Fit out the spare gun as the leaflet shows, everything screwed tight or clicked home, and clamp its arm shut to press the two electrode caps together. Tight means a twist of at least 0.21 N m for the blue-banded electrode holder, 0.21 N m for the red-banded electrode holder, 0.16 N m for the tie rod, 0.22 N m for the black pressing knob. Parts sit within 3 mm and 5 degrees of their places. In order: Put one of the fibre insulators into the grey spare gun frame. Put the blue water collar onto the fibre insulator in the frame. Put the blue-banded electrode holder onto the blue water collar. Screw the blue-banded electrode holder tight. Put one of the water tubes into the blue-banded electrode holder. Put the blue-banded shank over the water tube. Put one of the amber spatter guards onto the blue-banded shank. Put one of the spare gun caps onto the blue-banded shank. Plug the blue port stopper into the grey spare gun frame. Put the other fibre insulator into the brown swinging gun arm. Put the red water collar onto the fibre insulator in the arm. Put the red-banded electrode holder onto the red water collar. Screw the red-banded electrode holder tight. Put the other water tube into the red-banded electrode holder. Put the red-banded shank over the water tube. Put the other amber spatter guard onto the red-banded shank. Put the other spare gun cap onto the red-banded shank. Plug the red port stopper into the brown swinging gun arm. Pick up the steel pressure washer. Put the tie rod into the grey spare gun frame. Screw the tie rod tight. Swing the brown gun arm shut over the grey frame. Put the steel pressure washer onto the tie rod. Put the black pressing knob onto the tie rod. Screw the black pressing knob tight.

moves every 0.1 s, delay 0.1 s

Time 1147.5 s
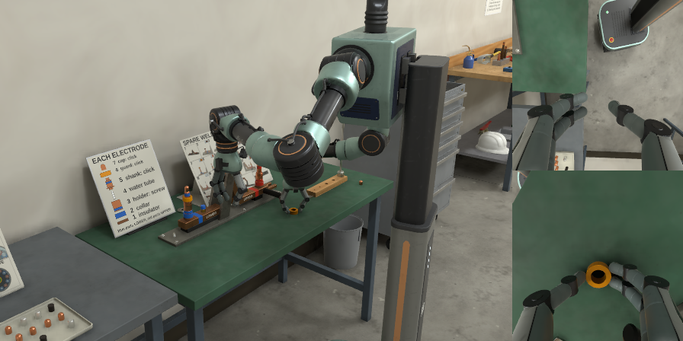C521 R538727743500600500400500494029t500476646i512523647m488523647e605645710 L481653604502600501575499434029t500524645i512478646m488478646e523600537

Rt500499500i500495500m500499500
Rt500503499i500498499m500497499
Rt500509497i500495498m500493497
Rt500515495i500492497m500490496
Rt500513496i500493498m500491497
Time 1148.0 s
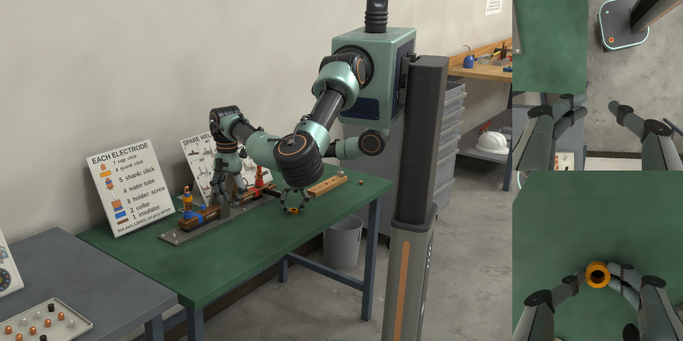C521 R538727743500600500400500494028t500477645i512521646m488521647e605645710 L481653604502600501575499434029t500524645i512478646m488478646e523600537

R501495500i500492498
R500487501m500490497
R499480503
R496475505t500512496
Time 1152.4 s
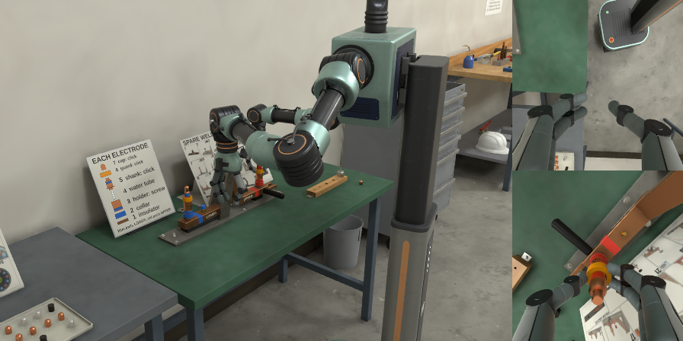C521 R504697779501600502400501494024t500479645i512520646m488521646e571628738 L481653603502600501575499434029t500524645i512478646m488478646e523599537

R501511500
R501509500
R501505500
R501500500
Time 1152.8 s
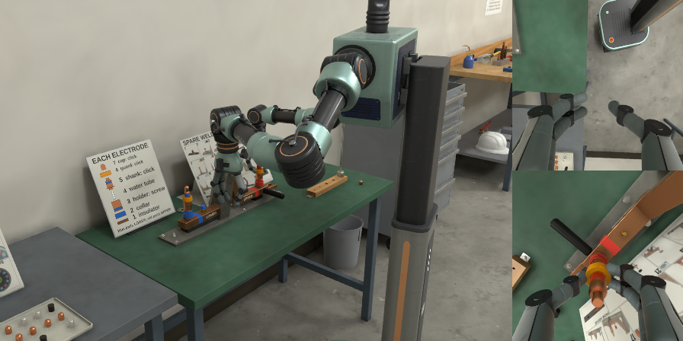C521 R504697779501600502400501494024t500478645i512519645m488520646e570628738 L481653603502600502575499434029t500524645i512478646m488478646e523600537

R501497500
R501495500
R501495500
R501495500
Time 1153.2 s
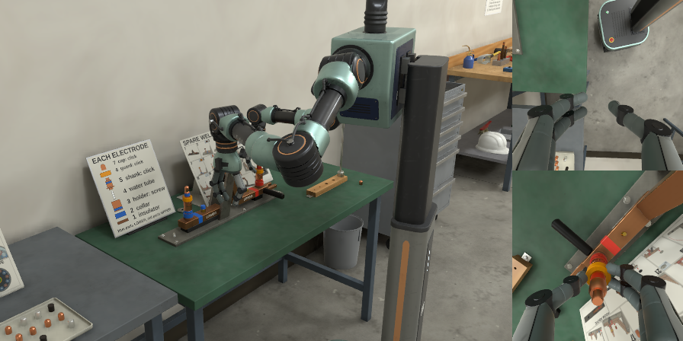C521 R504697779502600501400502494025t500478645i512519646m488521646e571629737 L481653604502600501575499434029t500524645i512478646m488478646e523600537

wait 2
Rt500517494i500488496m500486496
Rt500501500i500499500m500499500
Rt500499500i500501500m500501500
Rt500498500i500503500m500503500
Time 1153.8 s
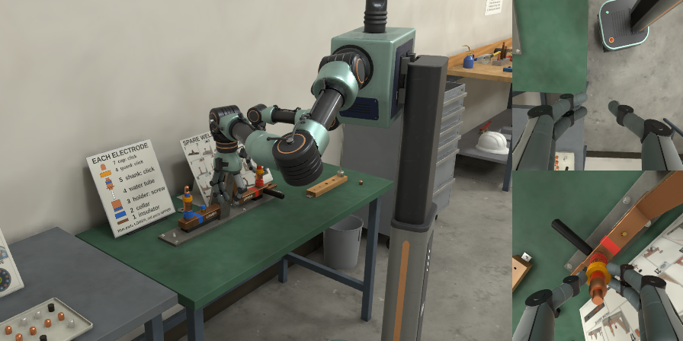C521 R504697779502600501400502494027t500477646i512521646m488522647e571629737 L481653604502600501575499434029t500524645i512478646m488478646e523599536

Rt500497499i500503499m500504499
Rt500493500i500509500m500508500
Rt500490499i500510500m500509500
Rt500493500
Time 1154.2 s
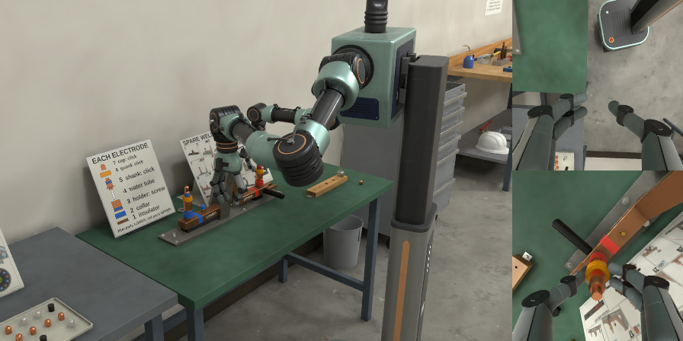C521 R504696779502600502400502494038t500471645i512526646m488527646e571629737 L481653604502600501575499434029t500524645i512478646m488478646e523599537

Rt500497500
hold
R502494496498502500500
R503485489496505501500
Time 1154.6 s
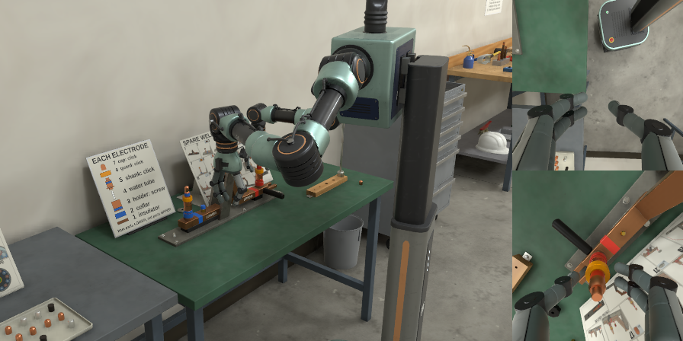C521 R504696778502600501400502494049t500466645i512532646m488532647e571629737 L481653604502600501575499434029t500524645i512478646m488478646e523599537

R507485478494512504500
R513496465492521507500
R526506465493529508500
R540509479498533506500
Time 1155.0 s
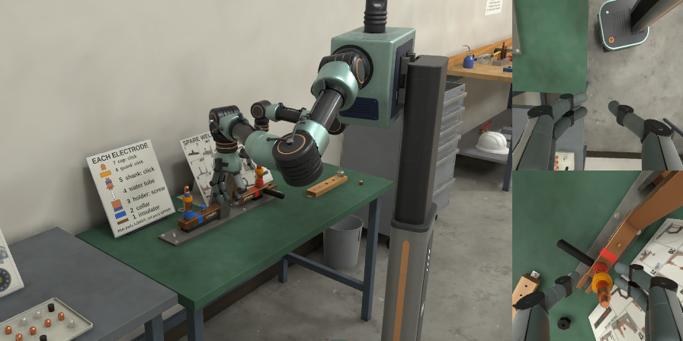C521 R507693767494600493402495517049t500467645i512532646m488532647e584637732 L481653604502600501575499434029t500524645i512478646m488478646e523599537

R550509493503535504500
R554509500505536502500
R554509503505536501500
R553509506505535499500
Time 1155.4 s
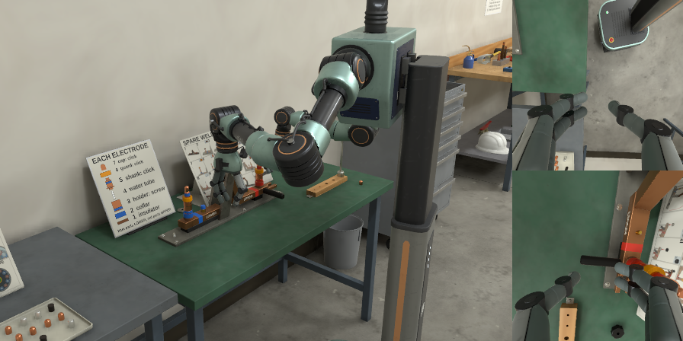C521 R527696764487599503423488563049t500467645i512532646m488532647e609642727 L481653604502600501575499434029t500524645i512478646m488478646e523600537

R551508509503533499500
R552508513501532499500
R551508516499531500500
R549508519498529501500
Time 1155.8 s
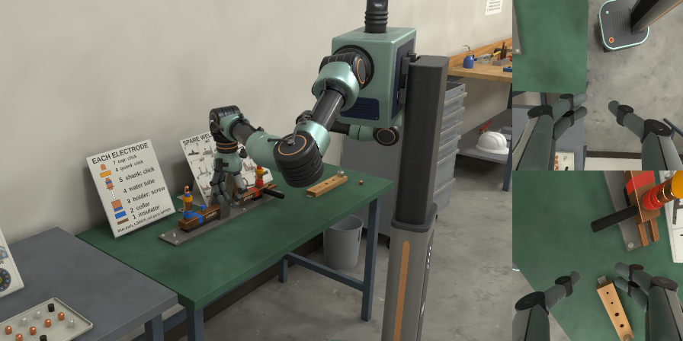C521 R549700769492599511461486591049t500467645i512532646m488532647e630638732 L481653604502600501575499434029t500524645i512478646m488478646e523600537

R549508522496528502500
R549508525495527504500
R548508526496527505500
R547507526496526506500
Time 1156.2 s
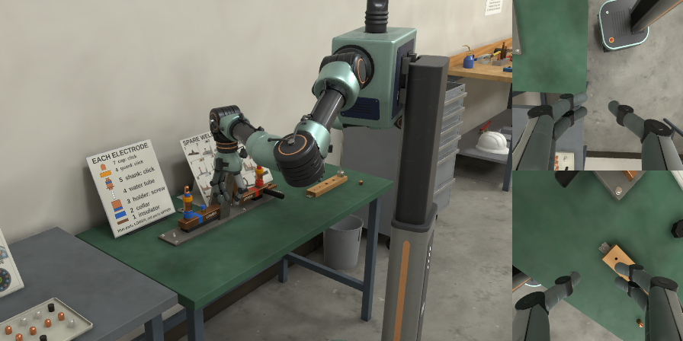C521 R569704778492599509500491600049t500467645i512532646m488532647e648623747 L481653604502600501575499434029t500524645i512478646m488478646e523600537

R547507526496526505500
R546507527497526504500
R545508529498525503500
R543508530498524501500
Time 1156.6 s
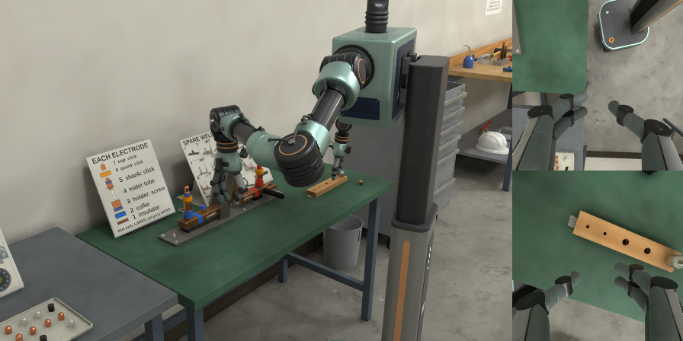C521 R589707789489599508538497592049t500467645i512532646m488532647e657603759 L481653604502600501575499434029t500524645i512478646m488478646e523600537

R542507532497524498500
R539507534496523497500
R539508536495522496500
R538508536495522495500
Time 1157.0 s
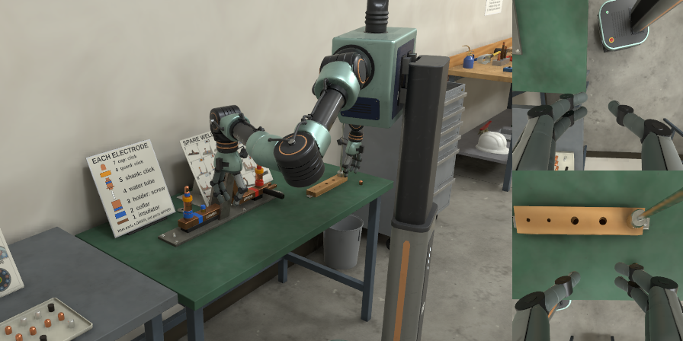C521 R606711803493600506567500574049t500467645i512532646m488532647e656600763 L481653604502600501575499434029t500524645i512478646m488478646e523600537

R533510531495519495500
R522514520496512497500
R512513509498506498500
hold
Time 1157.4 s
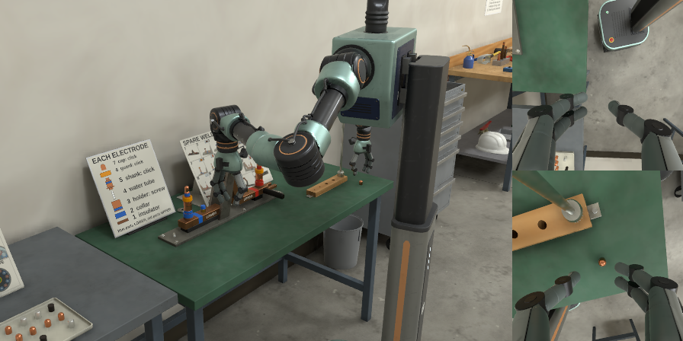C521 R618716815499600499583501556049t500467645i512532646m488532647e650608762 L481653604502600501575499434029t500524645i512478646m488478646e523600537

R501500500
R501499499501500500500
hold
hold
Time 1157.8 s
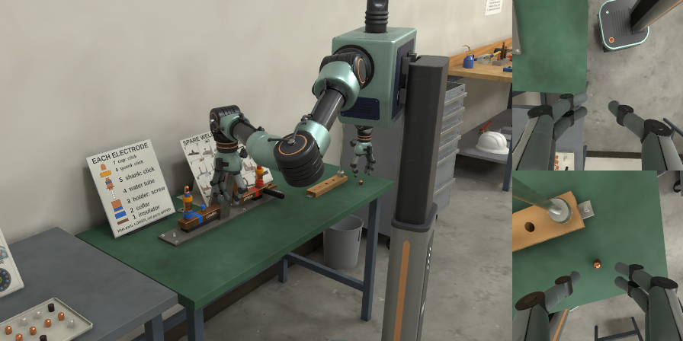C521 R619717815500600500583500555049t500467645i512532646m488532647e650608761 L481653604502600501575499434029t500524645i512478646m488478646e523600537

R498507499t500505500i500496500m500495500
R496515499
R496518499m500495500
R499515499t500505500i500496500m500495500
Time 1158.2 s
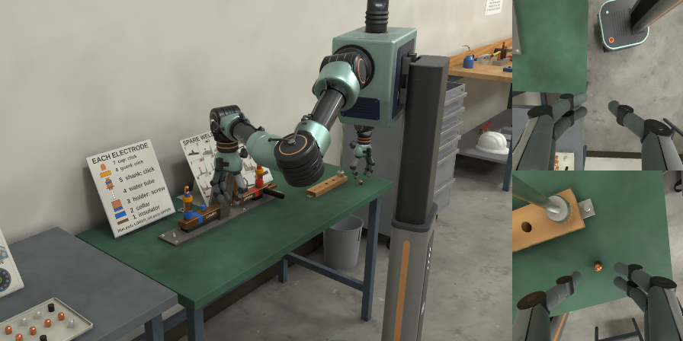C521 R618721815500600500583500555042t500470645i512529646m488529647e645614759 L481653604502600501575499434029t500524645i512478646m488478646e523600537

R501513499i500496500m500496500
R501509499500500500500
R501505499t500503499m500497499
R501501499t500511497i500493499m500491498
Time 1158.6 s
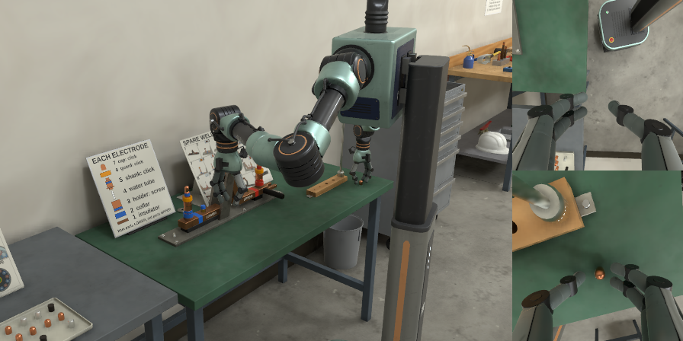C521 R618726815500600500583500555034t500474645i512525646m488524647e642618758 L481653604502600501575499434029t500524645i512478646m488478646e523600537

Rt500502500i500499500m500498500
Rt500508498i500494499m500494499
Rt500494502i500502501m500504501
Rm500504501
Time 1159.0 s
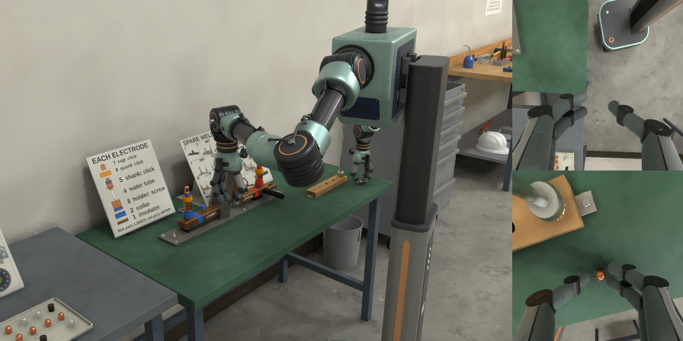C521 R618727815500600500583500555022t500481644i512521646m488519646e642618758 L481653604502600501575499434029t500524645i512478646m488478646e523600537

hold
R500499499
hold
hold
hold
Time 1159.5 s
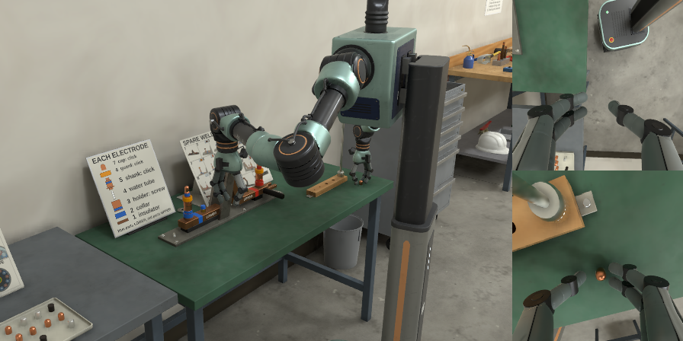C521 R617727815500600500583500555032t500475646i512524647m488524647e642618758 L481653604502600501575499434029t500524645i512478646m488478646e523600537

Rt500505500i500495500m500495500
hold
Rt500505500i500495500m500495500
Rt500505500i500495500m500495500
Rt500505500i500495500m500495500
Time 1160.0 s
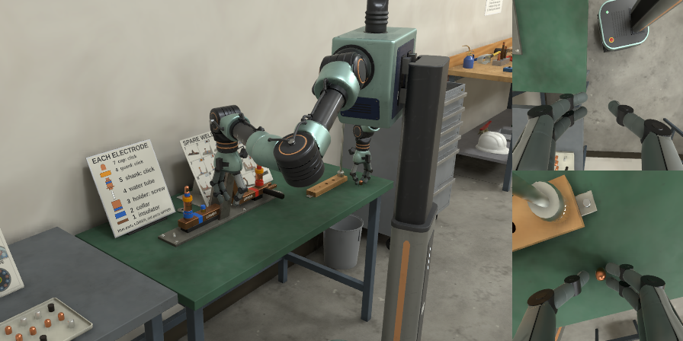C521 R618727815500600500583500555021t500480646i512519647m488518647e642618758 L481653604502600501575499434029t500524645i512478646m488478646e523600537

Rt500505500i500495500m500495500
Rt500505500i500495500m500495500
Rt500505500i500495500m500495500
Rt500505500i500495500m500495500
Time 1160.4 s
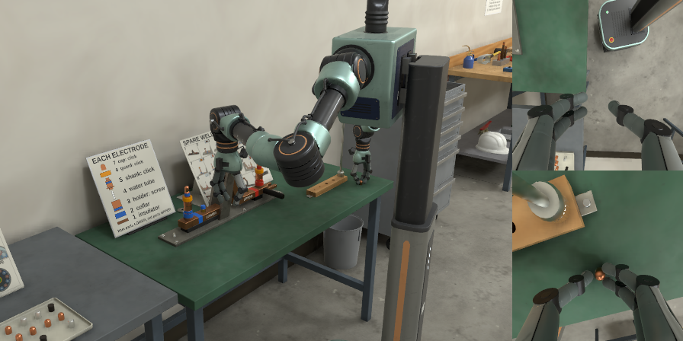C521 R618727815500600500583500555010t500486646i512513647m488513647e642618758 L481653604502600501575499434029t500524645i512478646m488478646e523600537

Rt500505500i500495500m500495500
Rt500502499i500499499m500498499
Rt500504498i500497498m500496498
Rt500507496i500495497m500495497
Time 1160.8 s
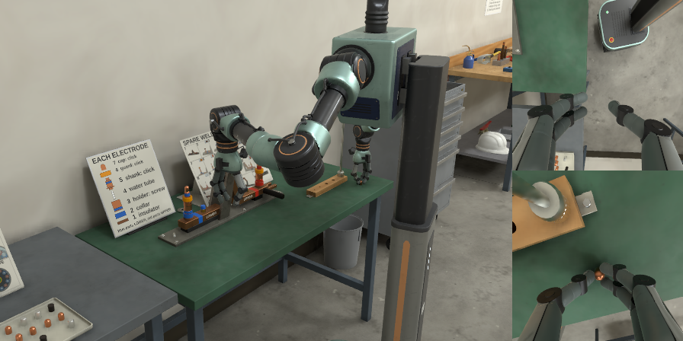C521 R618727815500600500583500555007t500488646i512511647m488511647e642618758 L481653604502600501575499434029t500524645i512478646m488478646e523600537

Ri500495498
R500495500m500495498
R499487499501500500500t500506498
R496480497503500502500
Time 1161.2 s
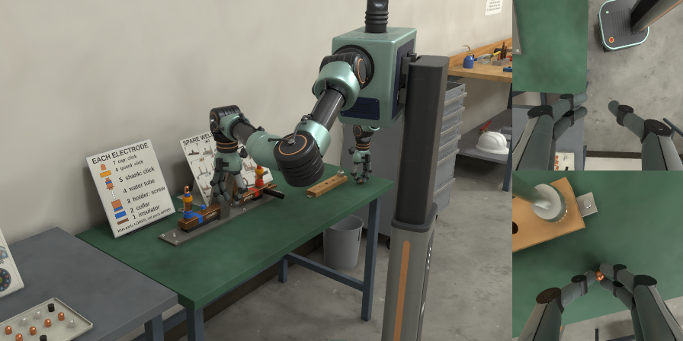C521 R617724815500600500583500555005t500489645i512511646m488510646e644616759 L481653604502600501575499434029t500524645i512478646m488478646e523600537

R490477492506500505500
R482476487510501507500
R473477482513501510500
R465476478515501512500
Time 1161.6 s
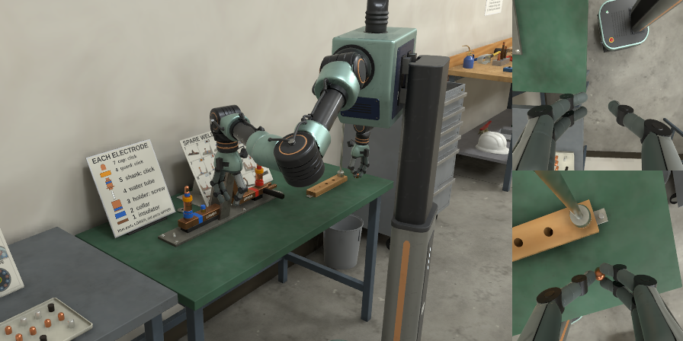C521 R610715811491599514584500554005t500489645i512511646m488510646e656603760 L481653604502600501575499434029t500524645i512478646m488478646e523600537

R459476476512502511500
R454475477507502509500
R453477482501503504500
R452478485496503501500
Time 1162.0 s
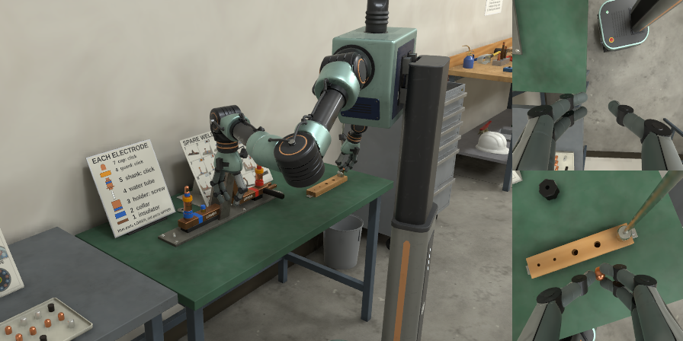C521 R590705802481595526585503552005t500489645i512511646m488510646e658599762 L481653604502600501575499434029t500524645i512478646m488478646e523600537

R451478486493502500500
R449478485491502499500
R451479485491502499500
R450479485492502499500
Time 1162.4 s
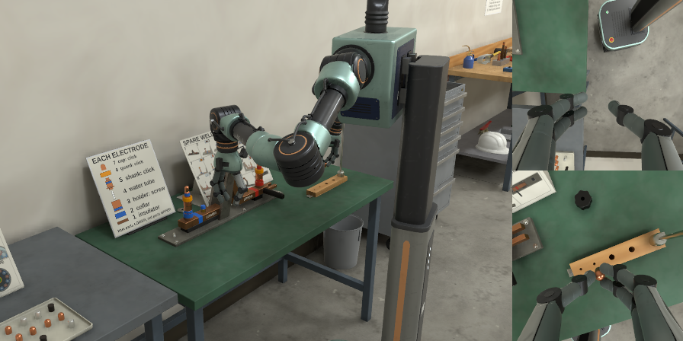C521 R569696796482597515587508549005t500489645i512511646m488510646e649611759 L481653604502600501575499434029t500524645i512478646m488478646e523600537

R451479485493503499500
R449479485493504499500
R451480485495505499500
R450480485497505498500
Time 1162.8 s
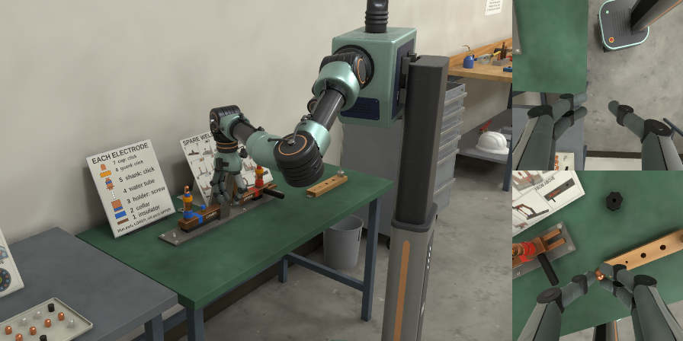C521 R548688790484598507590511543005t500489645i512511646m488510646e630627754 L481653604502600501575499434029t500524645i512478646m488478646e523600537

R450480485498503497500
R449480485498501497500
R450481486498498496500
R449482487498494494500
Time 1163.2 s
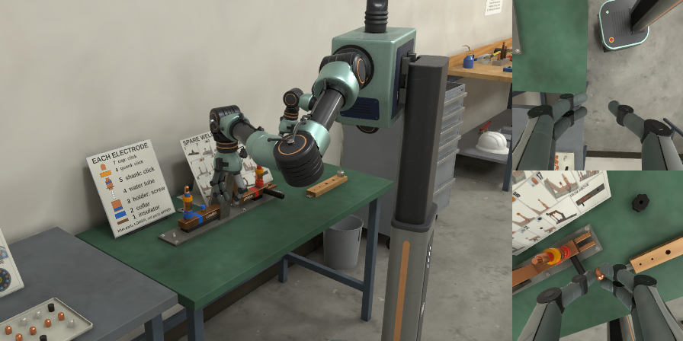C521 R526680784489599504591508541005t500489645i512511646m488510646e602635746 L481653604502600501575499434029t500524645i512478646m488478646e523600537

R447482487498491493500
R452485488498490493500
R462492490499491495500
R475500494500494497500
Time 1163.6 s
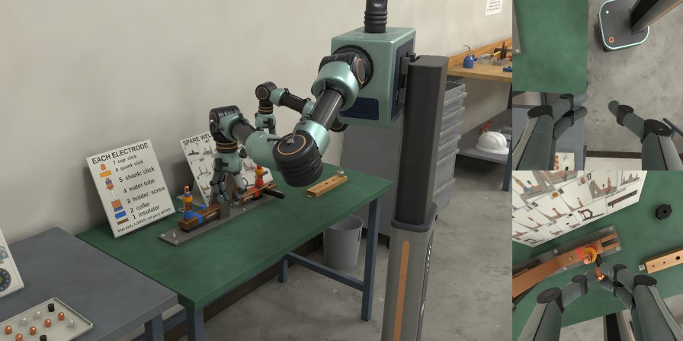C521 R505674779499600500585501553005t500489645i512511646m488510646e575630740 L480653604502600501575499434029t500524645i512478646m488478646e523599537

R490503497500497499500
R499501500500499500500
hold
hold
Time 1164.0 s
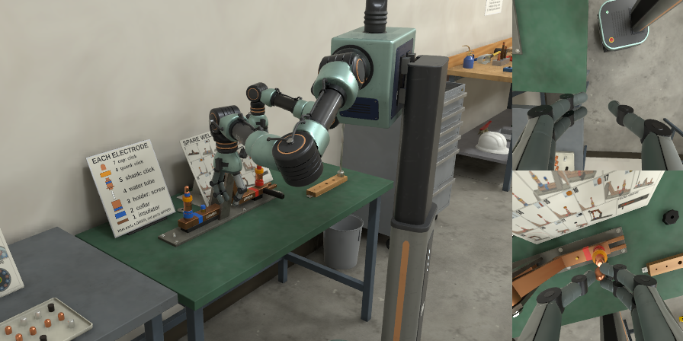C521 R503675778500600500583500555005t500489645i512511646m488510646e571628739 L481653604502600501575499434029t500524645i512478646m488478646e523599536

R501499500
hold
R501501500
R502508501500500501500
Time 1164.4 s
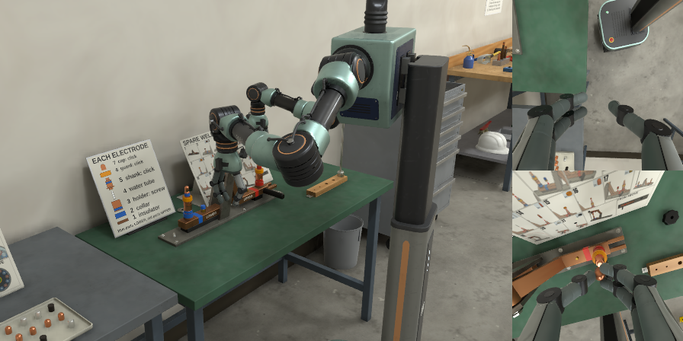C521 R502675778500600500584500555005t500489645i512511646m488510646e571628739 L481653604502600501575499434029t500524645i512478646m488478646e523599537

R503515501
R503515501500500501500
R502510501
R502508501
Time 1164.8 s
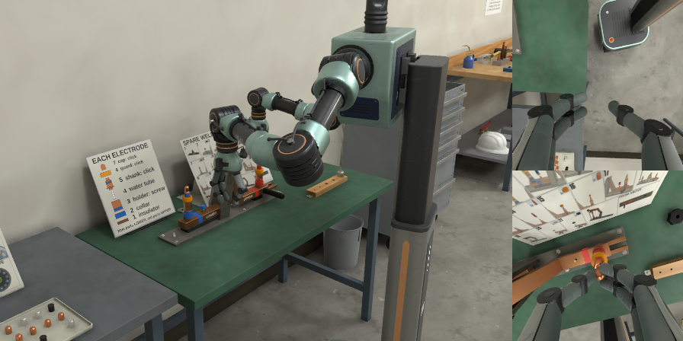C521 R503681778499600500584501555005t500489645i512511646m488510646e572629739 L481653604502600501575499434029t500524645i512478646m488478646e523599537

R502506500
hold
R501500500
hold
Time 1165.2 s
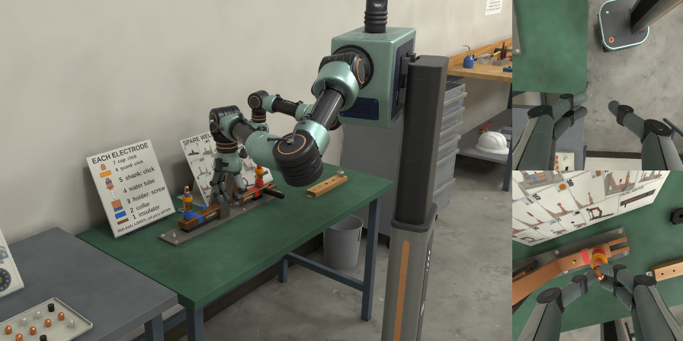C521 R503683778499600500584501555005t500489645i512511646m488510646e573629739 L481653604502600501575499434029t500524645i512478646m488478646e523599537

hold
hold
hold
Rt500511495i500491497m500492497
Rt500517492i500487495m500487495
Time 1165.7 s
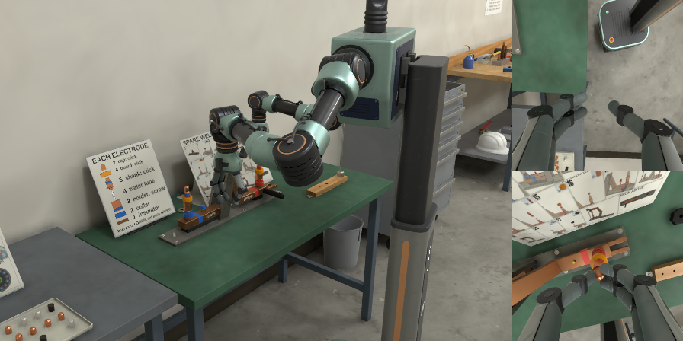C521 R503683778499600500584501555004t500489645i512511646m488510646e573629739 L481653604502600501575499434029t500524645i512478646m488478646e523599537

R501502500t500518491i500486494m500486494
R501506500i500486494
R502508500
R502508501
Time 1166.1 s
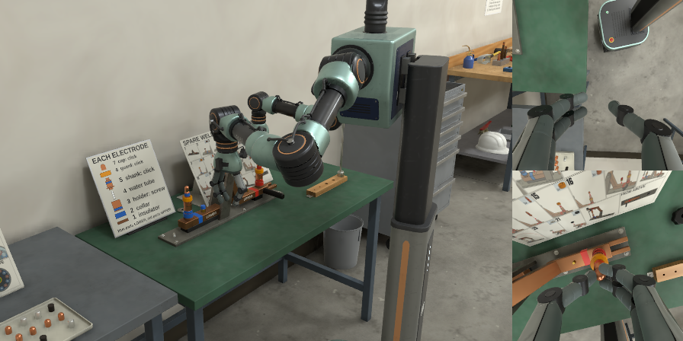C521 R503684778499600500584501555002t500490645i512510646m488509646e573629738 L481653604502600501575499434029t500524645i512478646m488478646e523599537

R502510501
R502511501
R502512501
R502511501
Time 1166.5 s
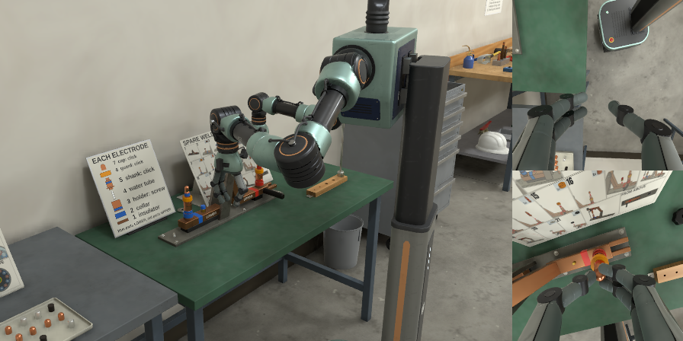C521 R503685778498600501584501555002t500490645i512509646m488509645e572629739 L481653603502600502575500434029t500524645i512478646m488478646e523600537

R502506501
R502502501
R502499501
R502497501
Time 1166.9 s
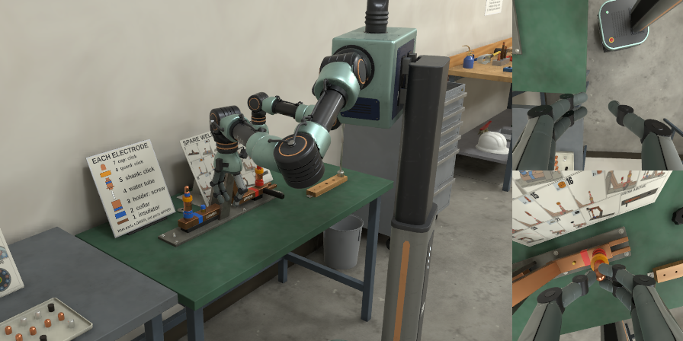C521 R503685778499600500584501555002t500490645i512509646m488509646e572629738 L481653604502600501575499434029t500524645i512478646m488478646e523600537

R502497501
R502497501
hold
hold
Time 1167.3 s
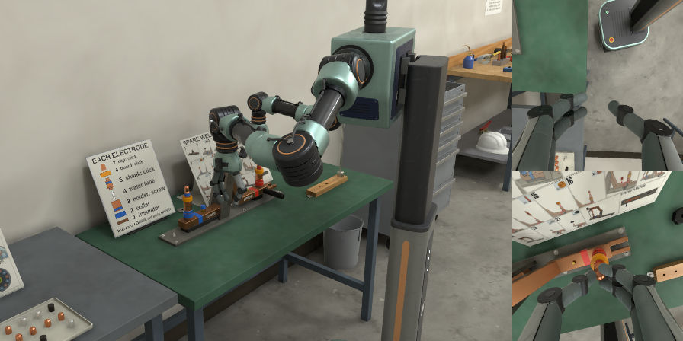C521 R503684778499600500584501555002t500490645i512509646m488509646e573629738 L481653604502600501575499434029t500524645i512478646m488478646e523599537

Rt500509496i500493497m500493497
Rt500501500i500500501m500499500
Rt500499500i500502500m500502500
Rt500498500i500503500m500503500
Rt500497499i500504499m500504499
Rt500492499i500509500m500509500
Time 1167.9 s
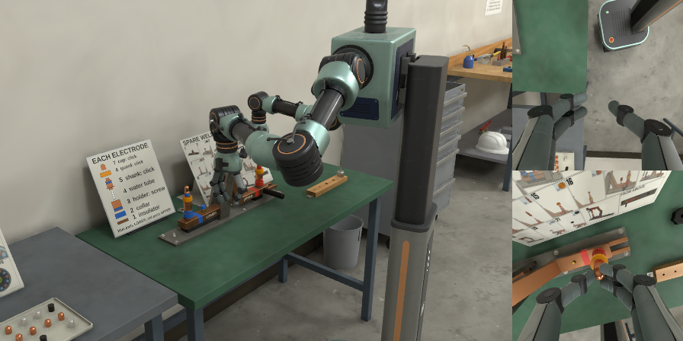C521 R503684778499600500584501555008t500487646i512511646m488512646e573629739 L481653604502600501575499434029t500524645i512478646m488478646e523599537

Rt500487499i500513500m500515500
Rt500489501m500512501
Rm500507500
Rm500502500
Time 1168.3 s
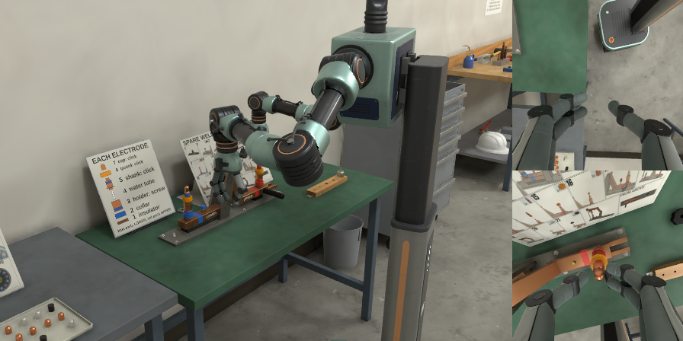C521 R503684779499600500584501555031t500475645i512523646m488524646e573629739 L481653604502600501575499434029t500524645i512478646m488478646e523599537

Rt500499500
hold
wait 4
R504493501
R508482503500498500500
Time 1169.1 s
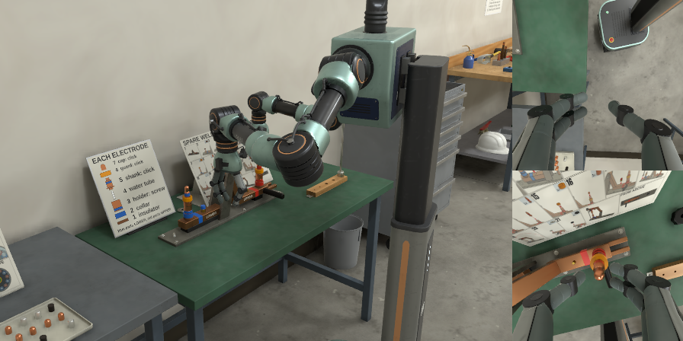C521 R503684778499600500584501555034t500474646i512525646m488525646e573629739 L481653604502600501575499434029t500524645i512478646m488478646e523599537

R519478508500495500500
R532482514500491500500
R542487519500488500500
R546488521499487500500
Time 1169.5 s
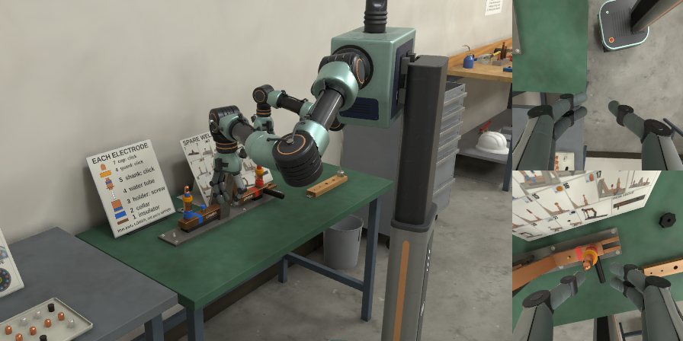C521 R512676782499600500578501563034t500474646i512525646m488525646e583631744 L481653604502600501575499434029t500524645i512478646m488478646e523599537

R541490518499488500500
R532492514500491500500
R520494508500494500500
R509497503
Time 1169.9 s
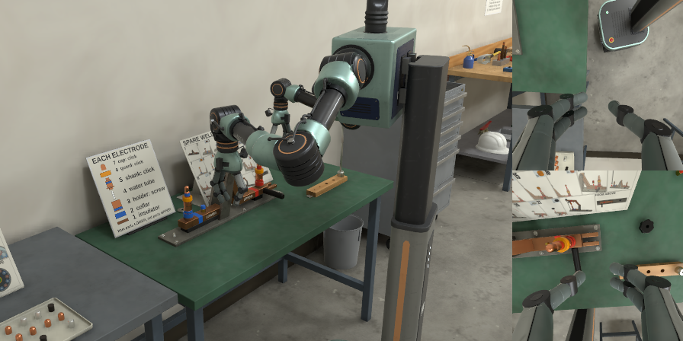C521 R528673789498600500567501574034t500474646i512525646m488525646e597631752 L481653604502600501575499434029t500524645i512478646m488478646e523599537

hold
hold
hold
hold
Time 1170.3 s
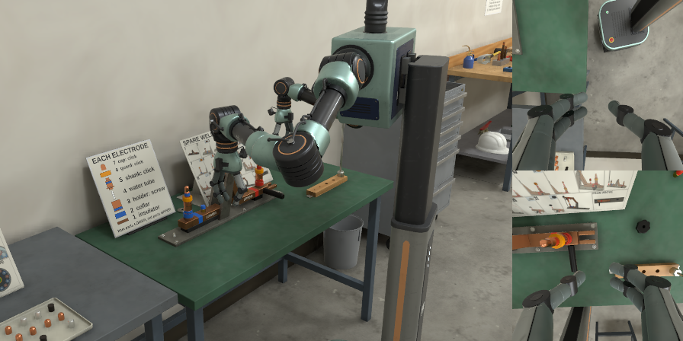C521 R529672790499600500567501575034t500474646i512525646m488525646e598631752 L481653604502600501575499434029t500524645i512478646m488478646e523600537

hold
hold
R502500500
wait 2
R501499500
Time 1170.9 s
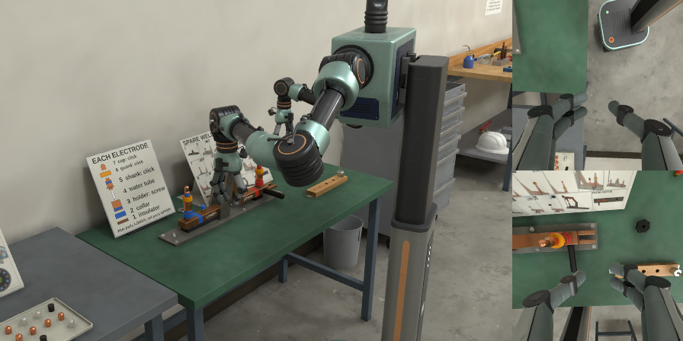C521 R529672790499600500567501575034t500474646i512525646m488525646e598631752 L481653604502600501575499434029t500524645i512478646m488478646e523599537

hold
B500494506
B500483517
B501471529
B502460540
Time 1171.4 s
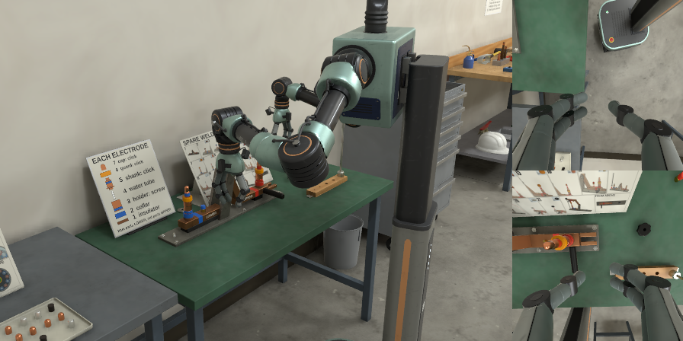C521 R524672791499600500563501578034t500474646i512525646m488525646e596631758 L485654603502600502578499438029t500524645i512478646m488478646e531600539

B503450549
B504442557
B505436564
R500499500 B506433568
